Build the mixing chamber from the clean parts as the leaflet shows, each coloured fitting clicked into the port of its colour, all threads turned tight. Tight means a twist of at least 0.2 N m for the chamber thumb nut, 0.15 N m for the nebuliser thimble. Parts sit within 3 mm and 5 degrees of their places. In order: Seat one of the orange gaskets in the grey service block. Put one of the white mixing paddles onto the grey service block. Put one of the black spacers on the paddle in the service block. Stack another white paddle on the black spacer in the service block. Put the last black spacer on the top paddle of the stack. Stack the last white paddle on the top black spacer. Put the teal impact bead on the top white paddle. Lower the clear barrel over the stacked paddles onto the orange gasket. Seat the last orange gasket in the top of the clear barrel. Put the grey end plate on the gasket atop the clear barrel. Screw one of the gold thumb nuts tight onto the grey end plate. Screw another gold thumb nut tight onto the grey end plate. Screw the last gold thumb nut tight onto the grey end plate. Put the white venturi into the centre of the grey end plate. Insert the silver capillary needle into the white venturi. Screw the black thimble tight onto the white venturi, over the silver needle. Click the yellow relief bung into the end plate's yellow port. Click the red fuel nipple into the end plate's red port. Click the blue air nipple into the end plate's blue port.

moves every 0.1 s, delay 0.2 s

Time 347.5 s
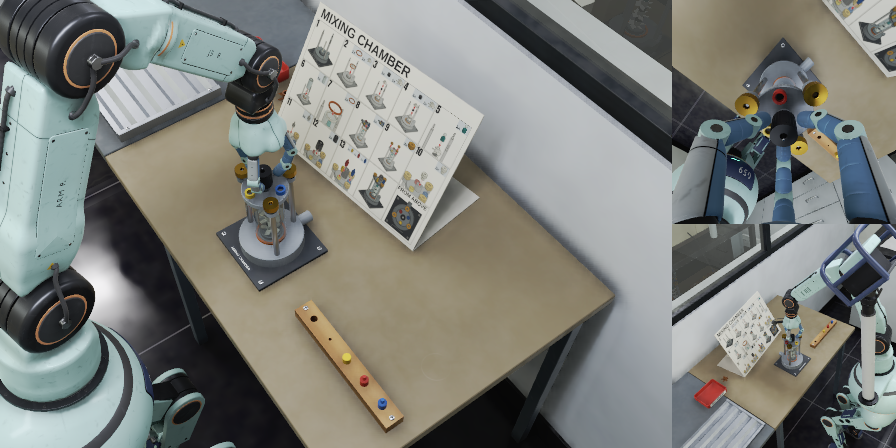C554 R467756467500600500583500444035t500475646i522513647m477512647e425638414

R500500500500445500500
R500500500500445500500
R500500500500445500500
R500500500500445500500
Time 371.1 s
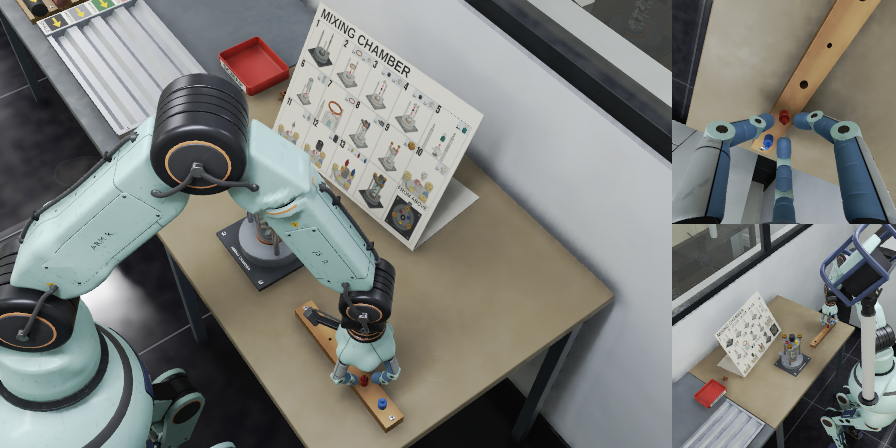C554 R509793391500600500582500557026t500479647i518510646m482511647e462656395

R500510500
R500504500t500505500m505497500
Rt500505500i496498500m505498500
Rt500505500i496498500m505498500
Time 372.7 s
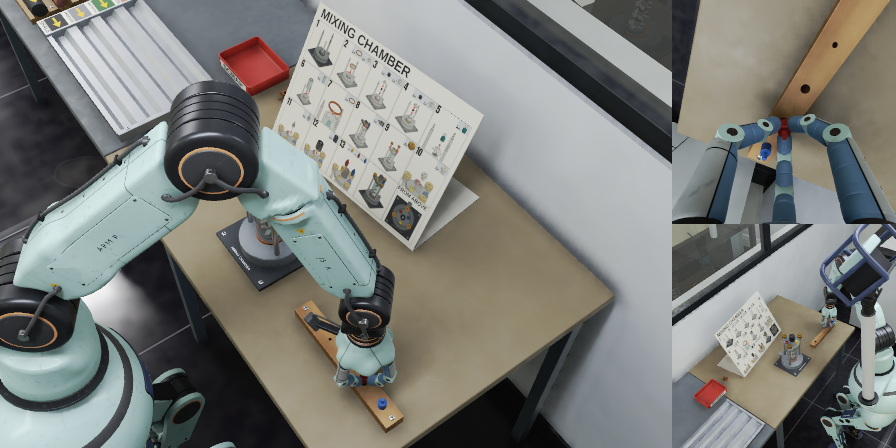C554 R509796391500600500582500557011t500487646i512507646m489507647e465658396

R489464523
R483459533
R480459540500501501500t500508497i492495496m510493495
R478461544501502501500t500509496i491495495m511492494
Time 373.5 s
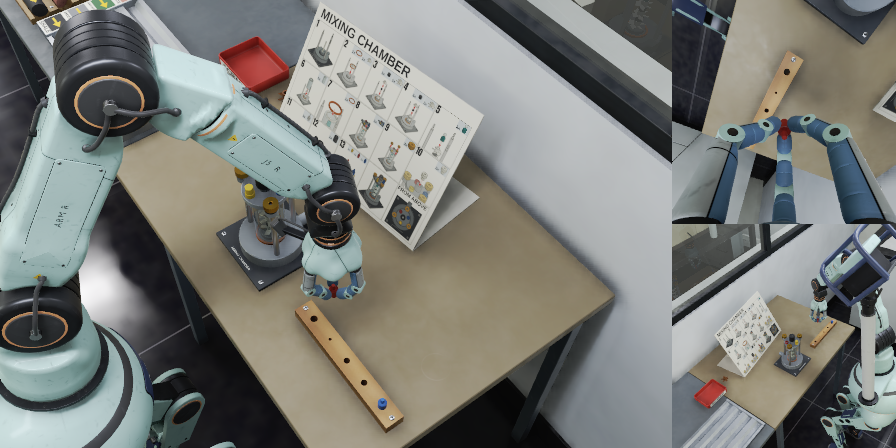C554 R495765418501600500584500554010t500487647i512506646m489507647e438640403

R475470551501502501500
R474472553
R475475554501501501500
R475479554501501501500
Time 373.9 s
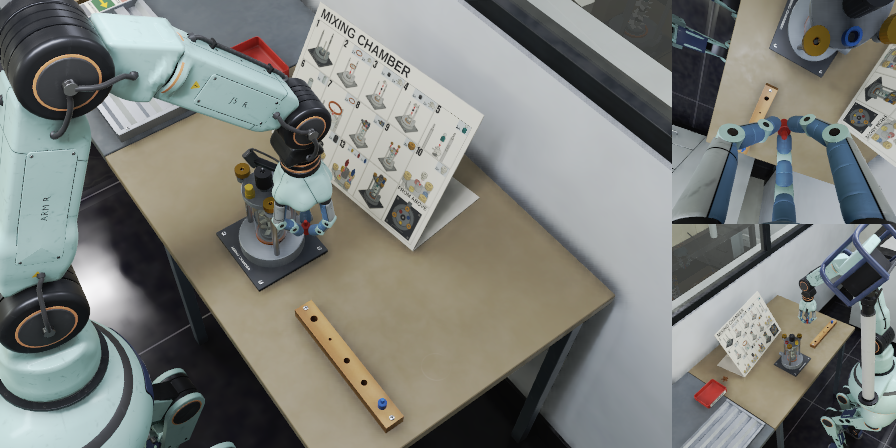C554 R484751440501600499585500552010t500487647i512506646m489507647e426635405

R474484554501502501500
R474494553
R478505546
R485515532
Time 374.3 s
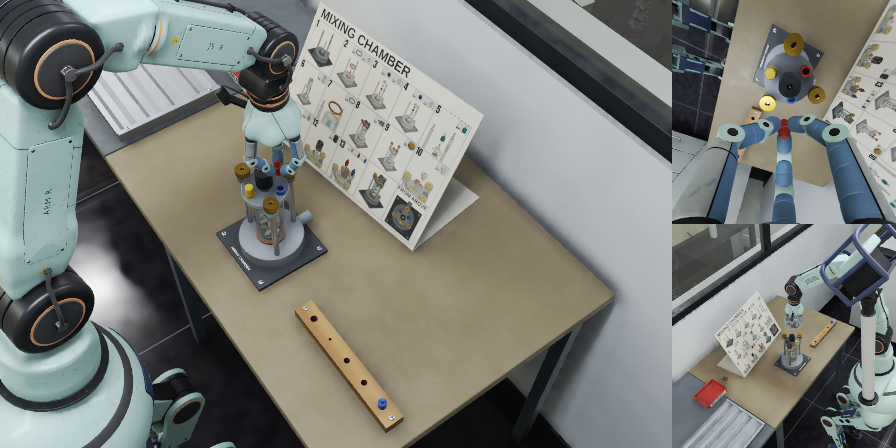C554 R473743463501600500587500550010t500487647i512506646m489507647e422634408

R492521517501501500500
R497515506
Rt500508496i492496495m509493494
Rt500506497i494497497m507494496
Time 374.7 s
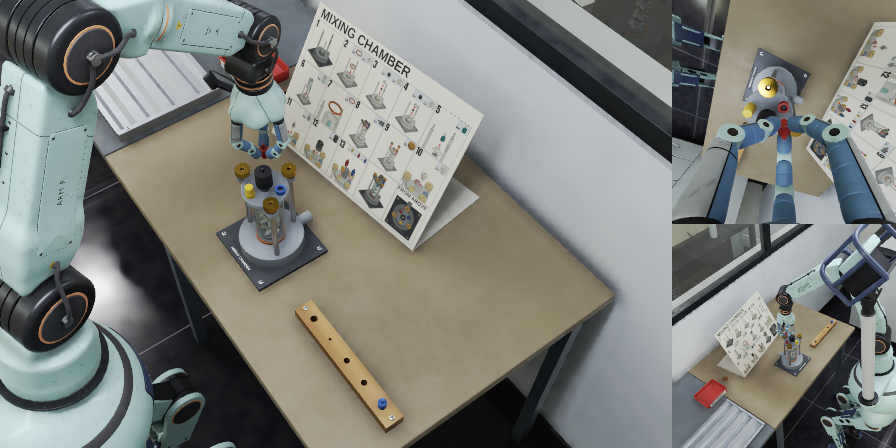C554 R467749475501600500587500549010t500487647i512506646m489507647e424638415

hold
R501502500
R500509499t500507497
R499516498
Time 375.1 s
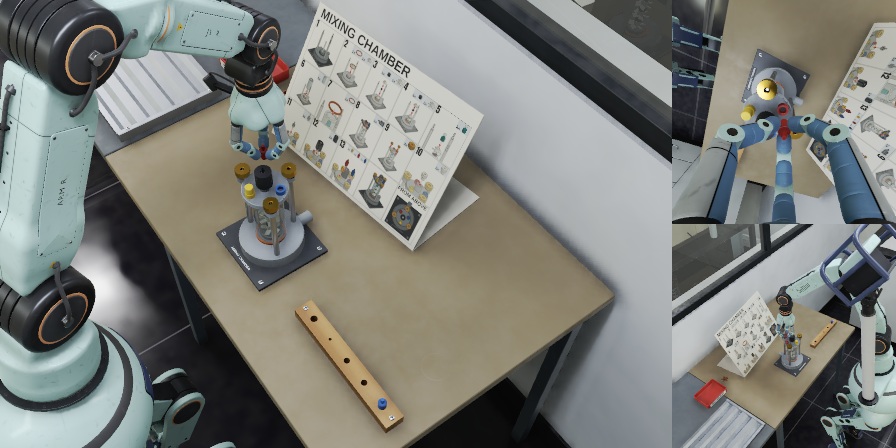C554 R467749475500600500587499549011t500487647i512507646m488507647e425638416

R499517499
R500515500
R500513500
R500510500
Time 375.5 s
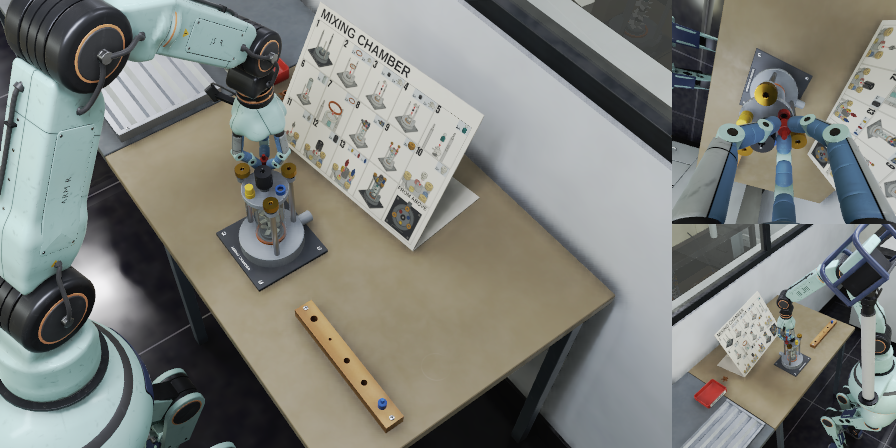C554 R467756474500600500587500549011t500487647i512507646m488507647e426639418

R500505500
hold
hold
R500504500t500511495i489493494m513492493
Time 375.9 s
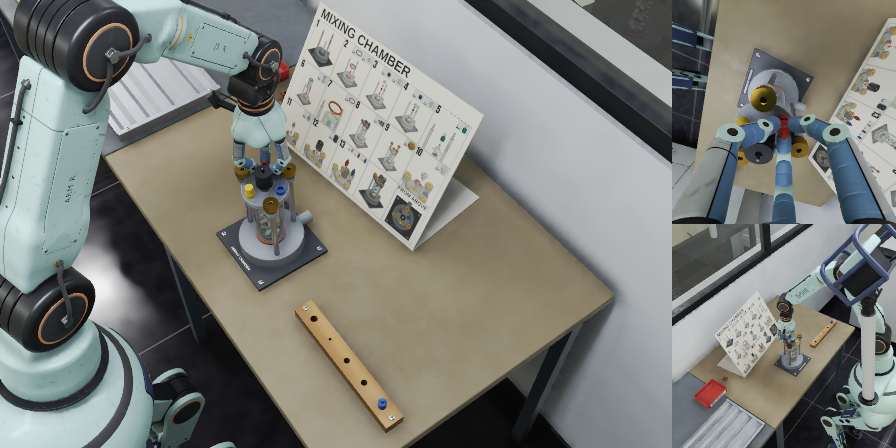C554 R467759474500600500587499549011t500487647i512507646m488507647e428640420

R500508500t500515492i483490489m518488488
R500511500t500517491i482489488m520488487
R500513500t500518490i480488487m522486485
Rt500520488i478487484m525486482
R501511500t500521488i477487484m526485481
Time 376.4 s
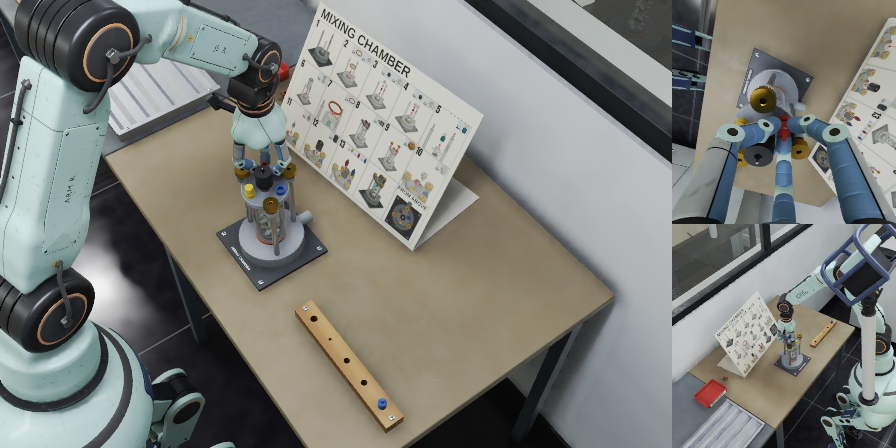C554 R467760474501600501587499549009t500488646i511506645m489506646e428641420

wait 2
R501507500
R501503500
R500500500
R500497500
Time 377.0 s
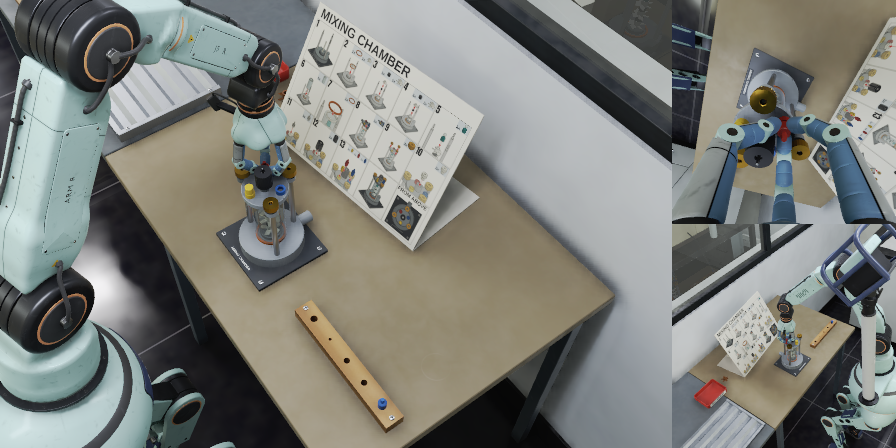C554 R467760474500600501587499549008t500488646i511506645m490506646e428641420

R501497500
R501497500t500519489i478488485m523486483
Rt500521488i476486483m525485481
hold
Rt500516491i481489488m520488487
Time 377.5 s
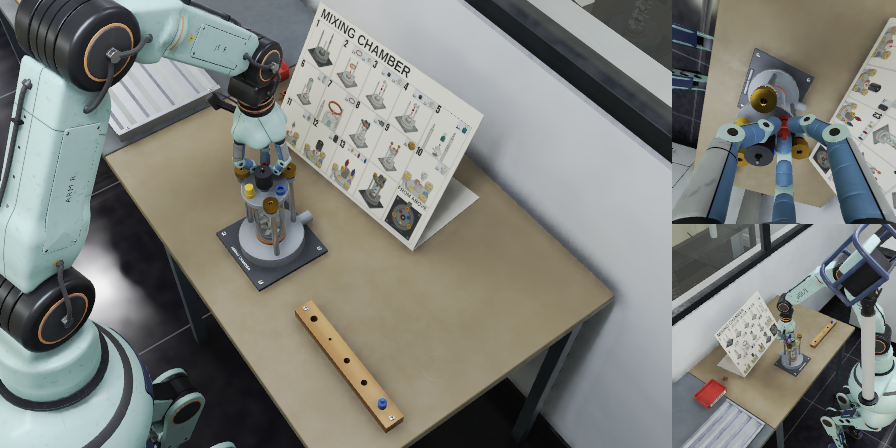C554 R467760474500600500587500549009t500488646i511506645m490506646e428641420

Rt500506497i493496496m507496496
Rt500499500i501501500m499501500
Rt500497500i503502500m497502500
Rt500496500i504502500m496502500
hold
Ri501501500m498501500
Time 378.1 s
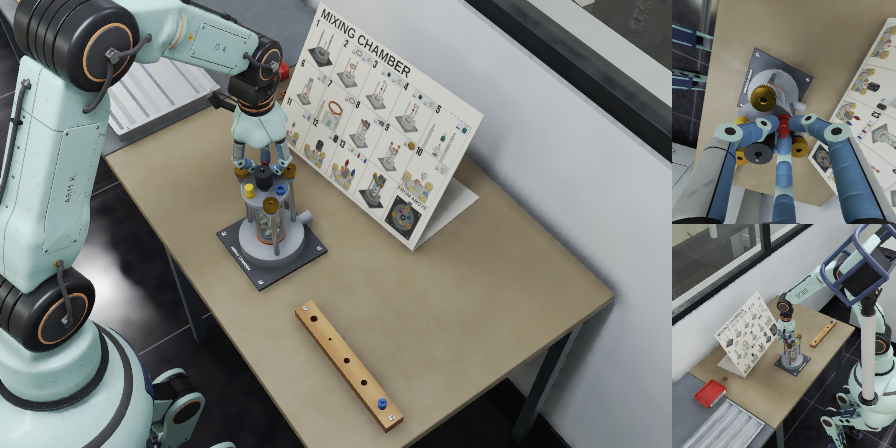C554 R467759474500600500587499549015t500484647i513507646m487508646e428640420

Rt500499500i500501500m499501500
R499499500t500499500i500501501m499501500
R499491500i501501501
R500481500t500499500
R501472498500503500500
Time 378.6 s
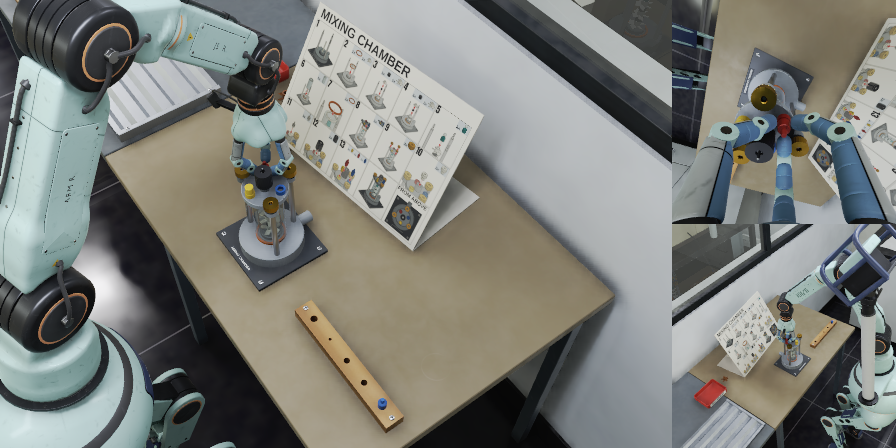C554 R467758474500600500587500549020t500482647i515509646m484509647e428640419

R504468494500506500500t500497500i502501500m498501500
R511473480499512501500t500498500
R519484464499519501500m498501500
R525497452500525500500
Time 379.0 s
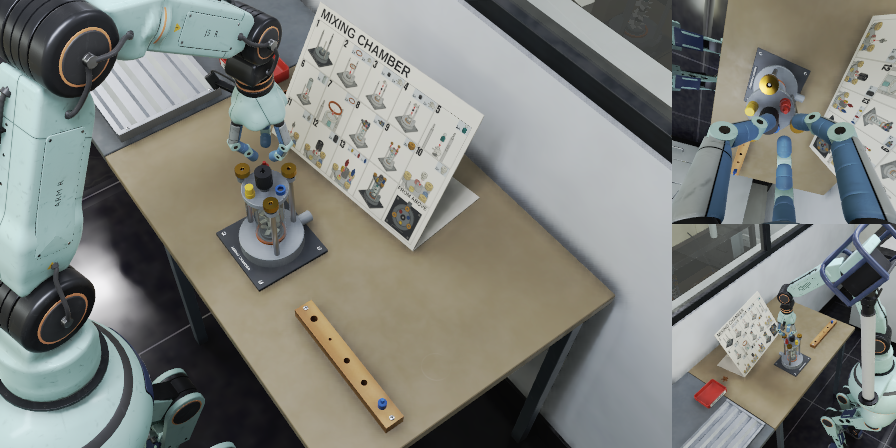C554 R468746472501600501590499543023t500480647i517510647m483510647e424637414

R528508445500528500500
R529516443499531500500
R529521445499533500500
R529524446499535499500
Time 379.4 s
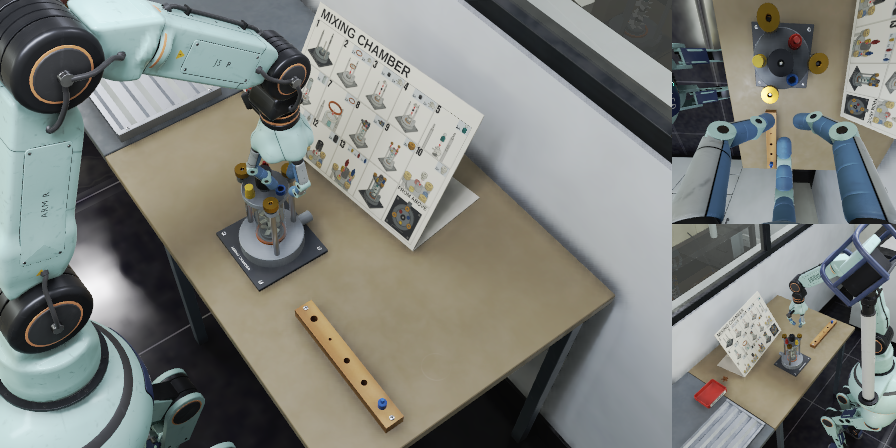C554 R479746450499600501600500506026t500479647i518510647m482511647e422634406

R528526446499535499500
R528528446499535499500
R527529448499535499500
R528531447499536500500
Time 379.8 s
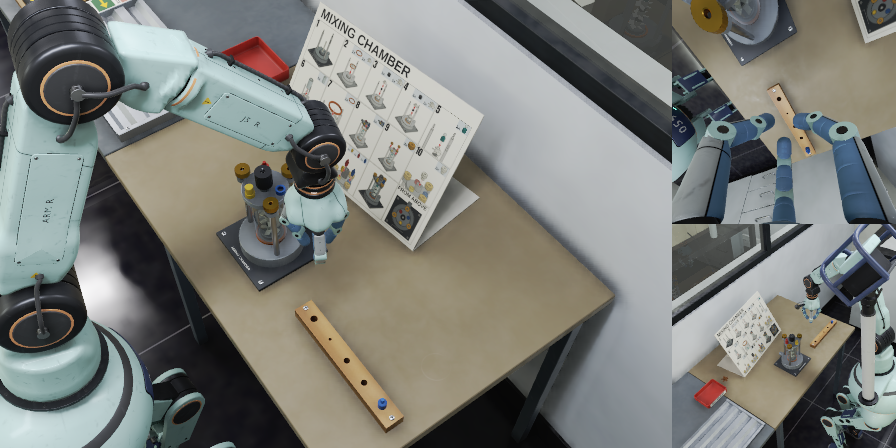C554 R492756427499600501589501455026t500479647i518510647m482511647e429636404

R527532449499534500500
R527534449499533499500
R527535450498531499500
R525536452499529499500
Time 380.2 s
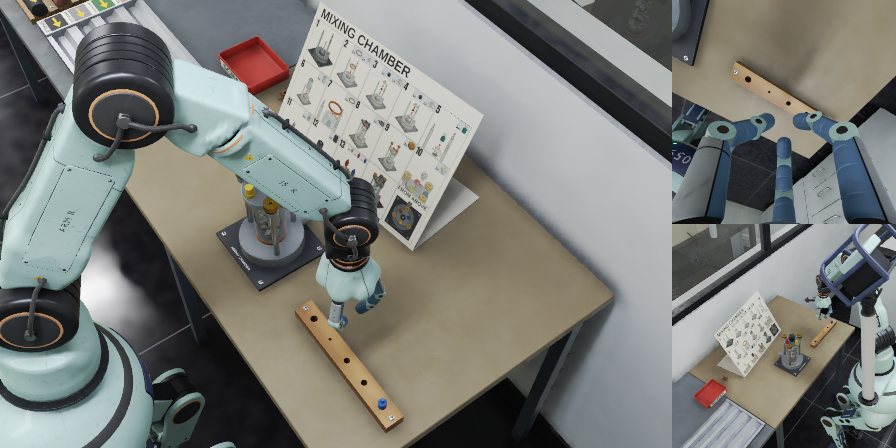C554 R504770404499600501555501416026t500479647i518510647m482511647e443642400

R523537456499526499500
R517533467499520499500
R511525480499513499500
R505515491
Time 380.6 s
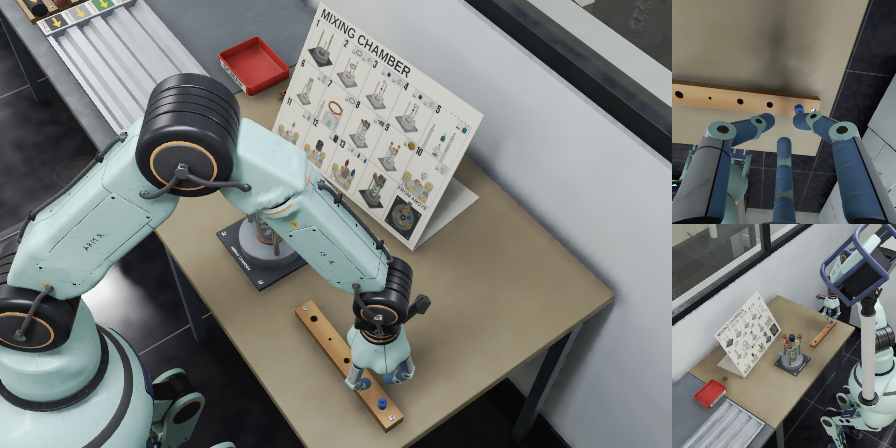C554 R514785384499600501516501401026t500479647i518510647m482511647e459653393

hold
hold
hold
R501508499
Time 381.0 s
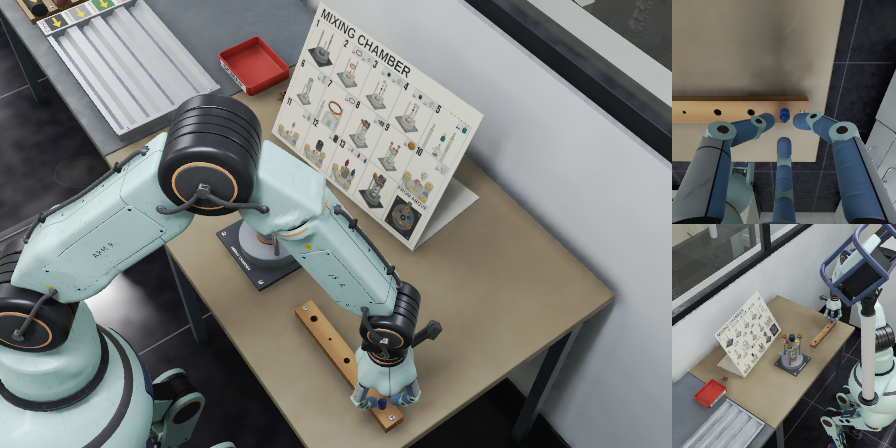C554 R516790380500600500508500400026t500479647i518510647m482511647e465658390

R501516499500501500500
R501519499
R500516500t500506500i495497500m504497500
R499511500
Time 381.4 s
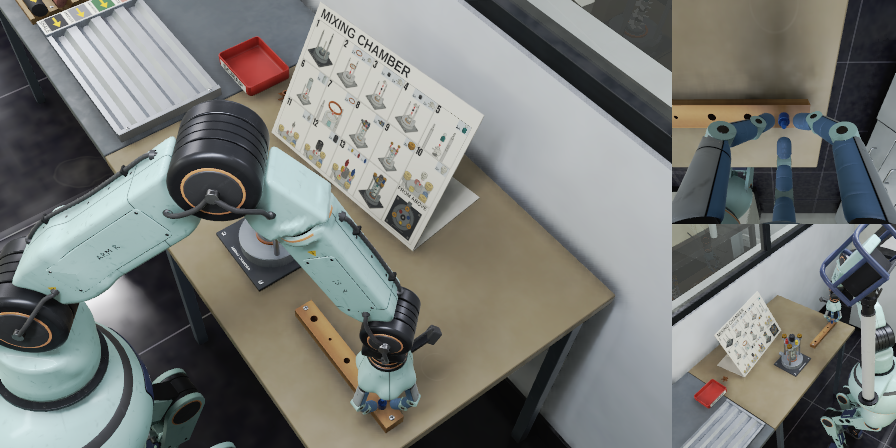C554 R516795380500600500507500400026t500479647i518510647m482511647e467660390

R500504500t500506500i495497500m505497500
Rt500506500i495497500m505497500
Rt500506500i495497500m505497500
Rt500501500i497498500m501500500
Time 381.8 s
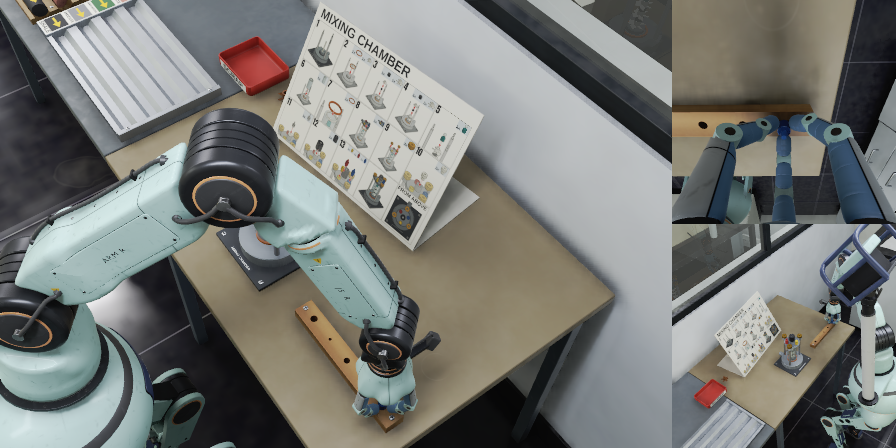C554 R516799380500600500507500400014t500486647i513507647m486508647e469663390

Rt500504498i495497497m505497497
Rt500507496i491495494m509495494
Rt500510494i488493492m512493492
Rt500509495m512494493
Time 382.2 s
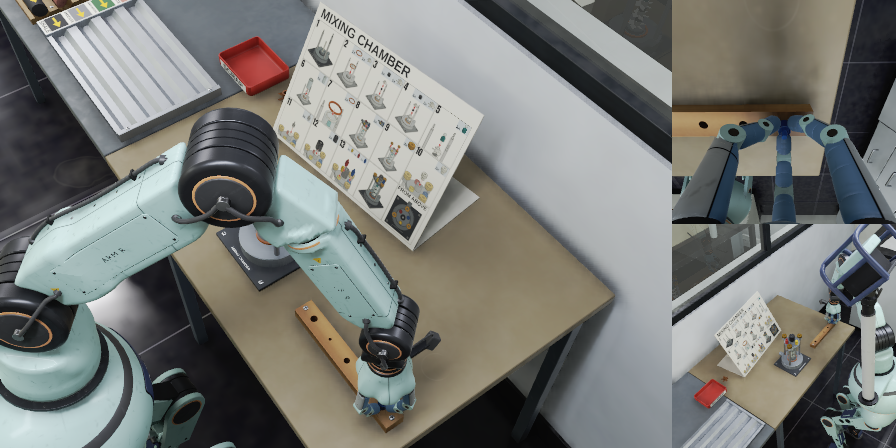C554 R516799380500600500508500400011t500487647i511506647m487507647e469663390

Rm511494494
Ri489494494
R500495500
R500489500
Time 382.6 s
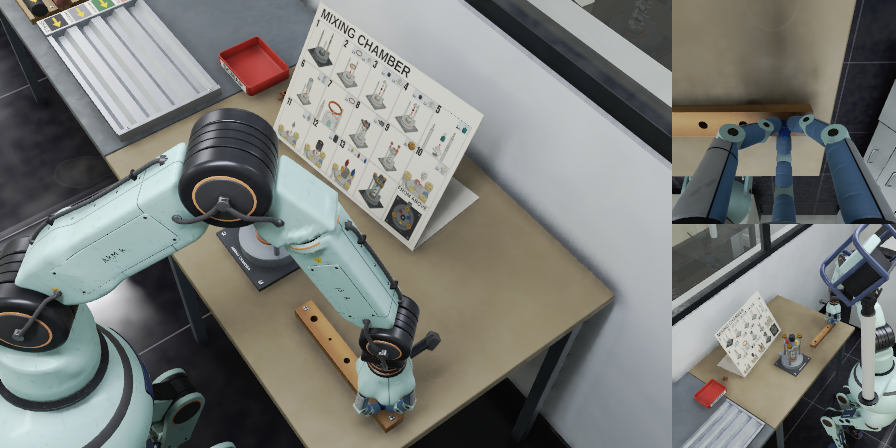C554 R516799380500600500508500400010t500488646i511506647m488507646e469663390

R499485502
R497481507
R490475520500499500500
R483469533
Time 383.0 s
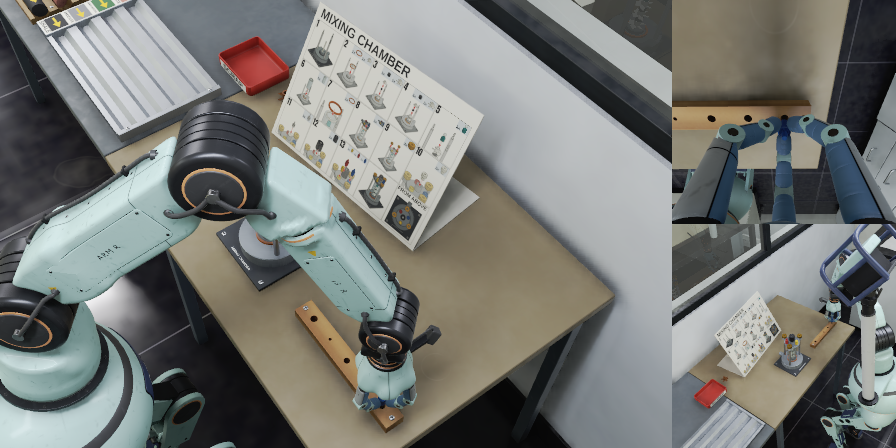C554 R516794381500600500507500400010t500488646i511506647m488507646e467660390

R478466543500498501500
R476467548500498501500
R475468551
R474469552500499501500
